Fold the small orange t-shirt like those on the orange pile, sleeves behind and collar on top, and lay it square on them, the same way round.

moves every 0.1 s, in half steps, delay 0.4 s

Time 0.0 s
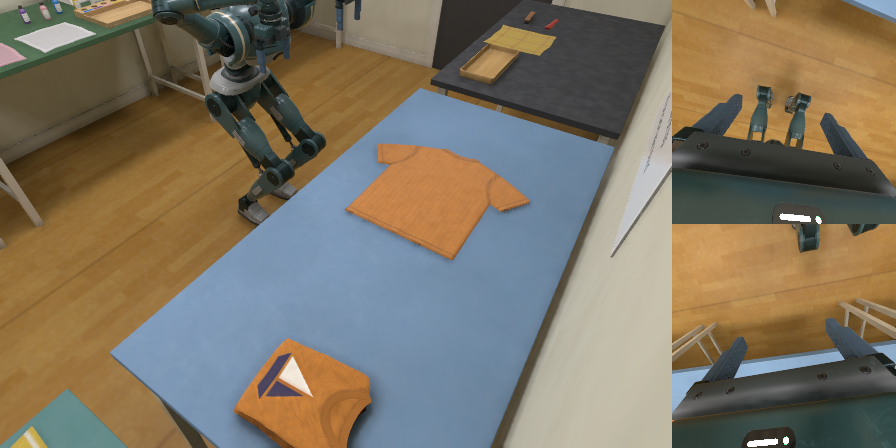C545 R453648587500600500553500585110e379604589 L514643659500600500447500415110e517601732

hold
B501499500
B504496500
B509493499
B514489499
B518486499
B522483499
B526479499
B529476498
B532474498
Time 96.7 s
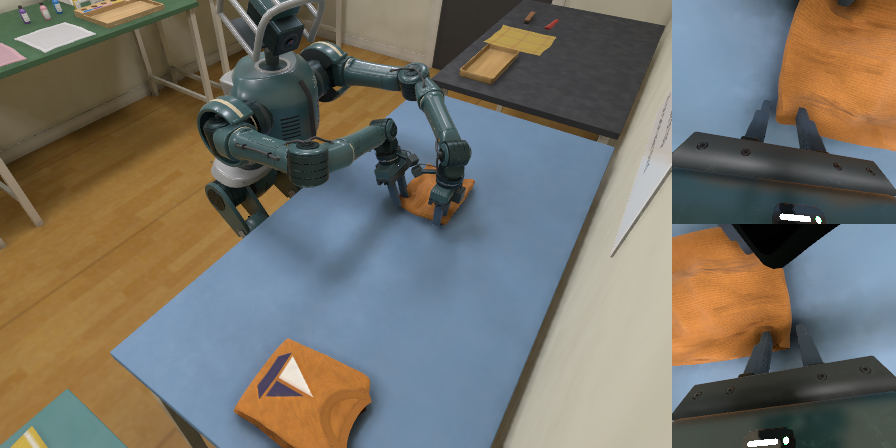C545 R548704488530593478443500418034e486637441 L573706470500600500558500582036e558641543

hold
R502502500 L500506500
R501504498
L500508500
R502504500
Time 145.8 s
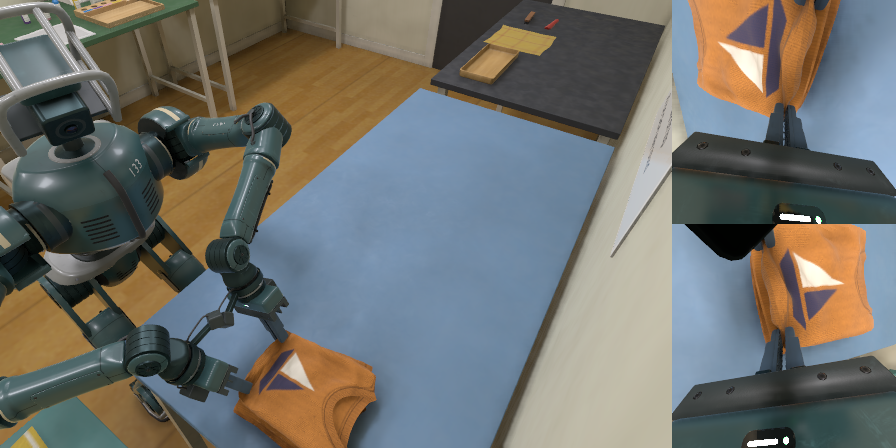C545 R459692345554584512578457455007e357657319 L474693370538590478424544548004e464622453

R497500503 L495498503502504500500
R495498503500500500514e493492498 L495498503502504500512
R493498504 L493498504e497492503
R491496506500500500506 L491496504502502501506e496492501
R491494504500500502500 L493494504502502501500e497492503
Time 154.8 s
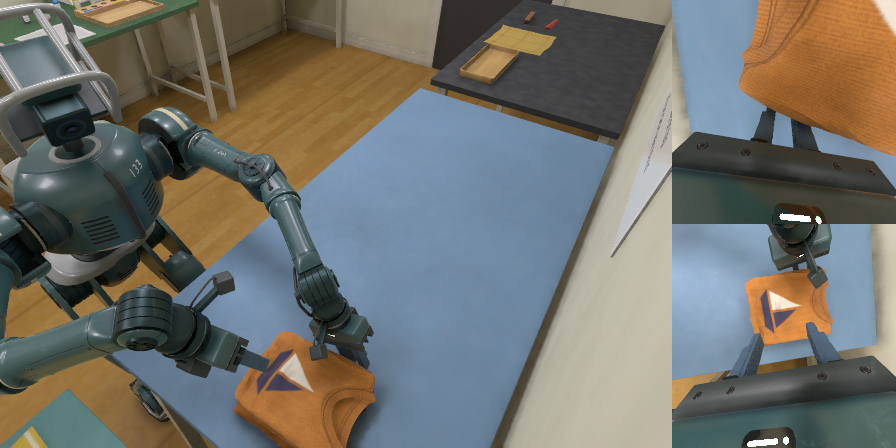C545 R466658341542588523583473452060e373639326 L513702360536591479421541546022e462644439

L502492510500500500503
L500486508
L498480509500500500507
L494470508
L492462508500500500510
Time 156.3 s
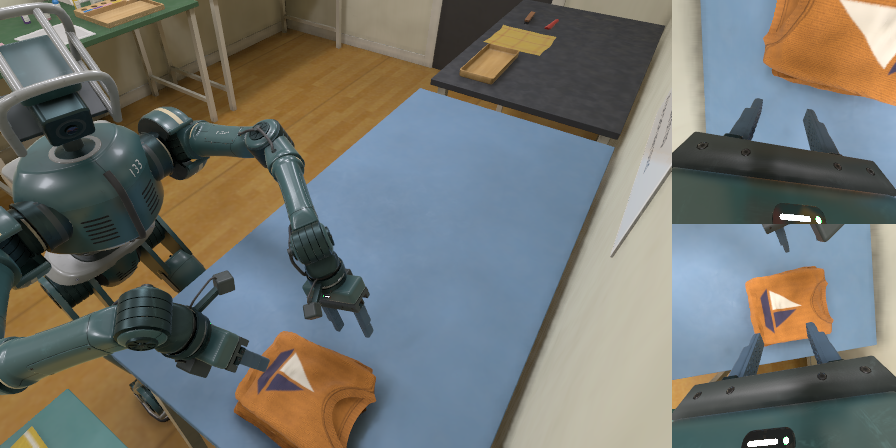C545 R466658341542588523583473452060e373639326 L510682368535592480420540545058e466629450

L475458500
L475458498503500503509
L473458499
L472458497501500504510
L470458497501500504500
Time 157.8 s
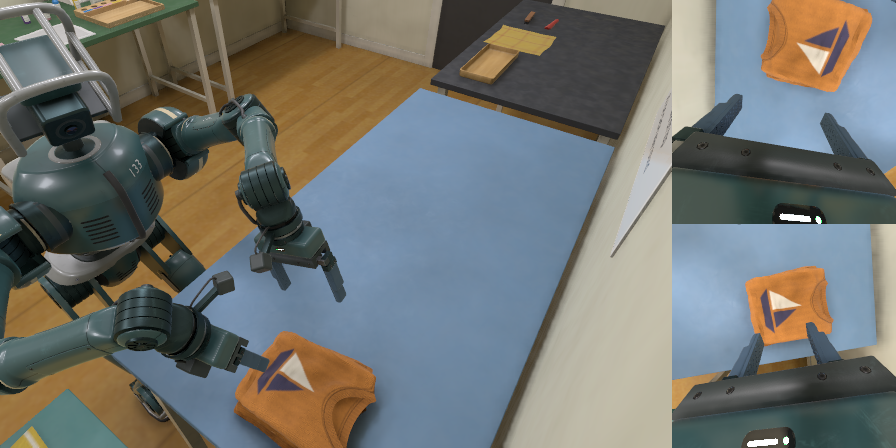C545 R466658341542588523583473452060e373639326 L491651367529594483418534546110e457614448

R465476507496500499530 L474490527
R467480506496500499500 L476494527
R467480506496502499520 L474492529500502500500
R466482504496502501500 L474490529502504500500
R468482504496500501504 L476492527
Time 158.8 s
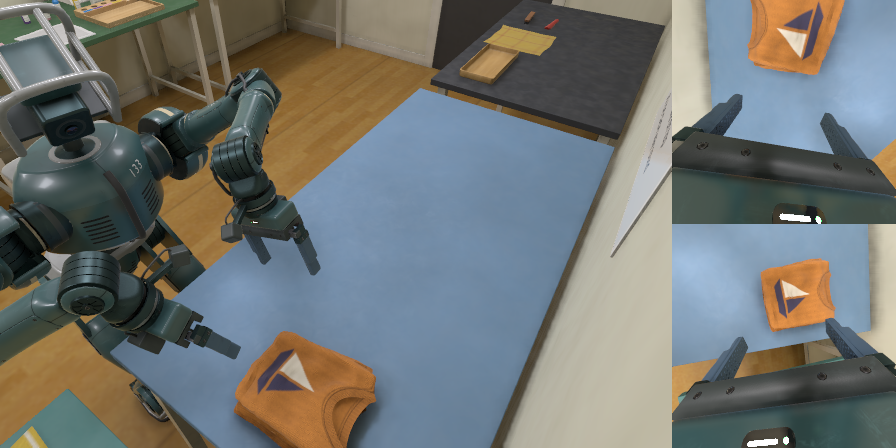C545 R451649343543589516582468452110e362636322 L481647379530594483421535550110e460607462

R476490502496500501500 L476492527500502500500
R476490502496500501500 L476492529500502500500
R478490501 L476492527502502500500
R487494499 L485494516502502500500
R496498499 L495498505
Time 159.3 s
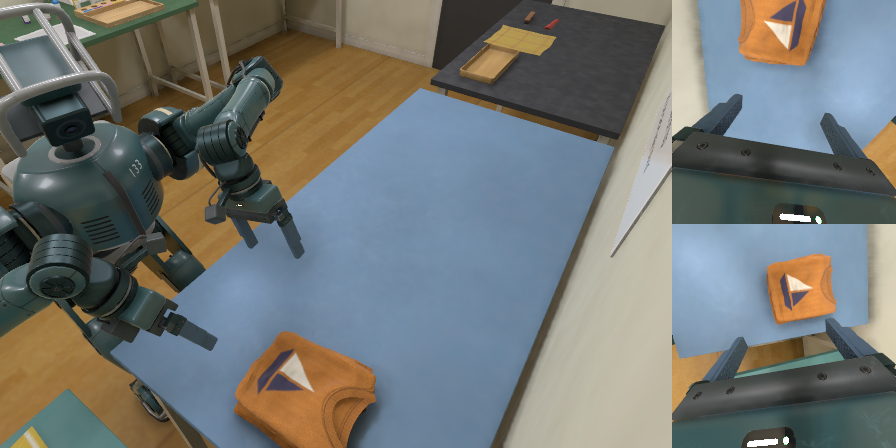C545 R443645344544589512581466452110e356633321 L473645387530594483422534552110e460604470

hold
hold
hold
hold
hold
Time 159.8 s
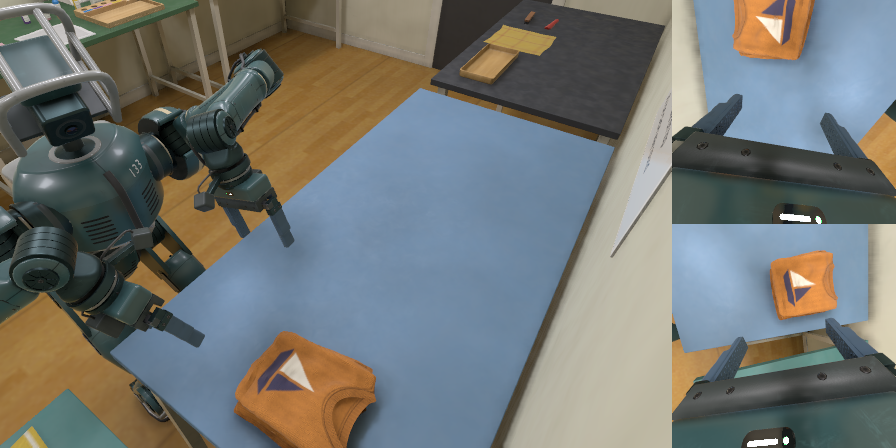C545 R439643344544589511581466453110e353633320 L469643392530594483423534553110e460603475

hold
hold
hold
hold
hold
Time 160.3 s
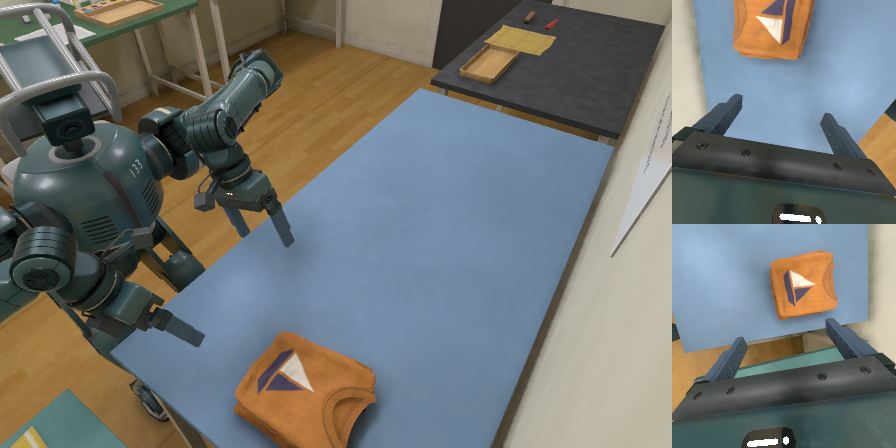C545 R439643344543589511581466453110e353633320 L469643392530594483423534553110e460603475

hold
hold
hold
hold
hold
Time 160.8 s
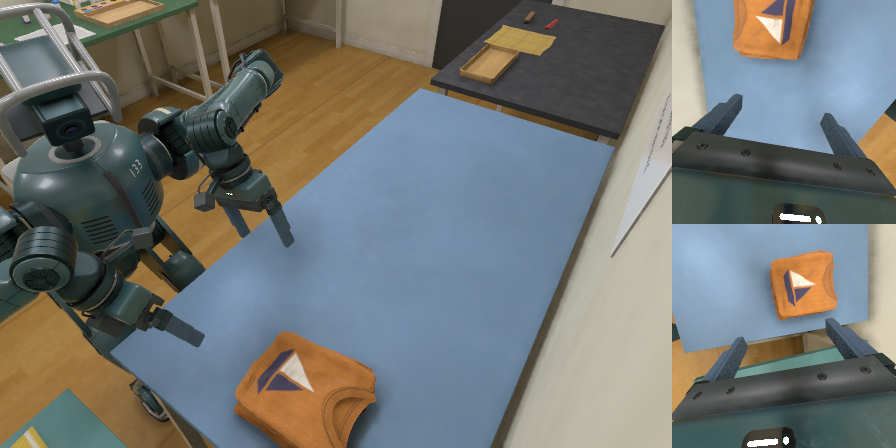C545 R439643344543589511581466453110e353633320 L469643392530594483423534553110e460603475

done
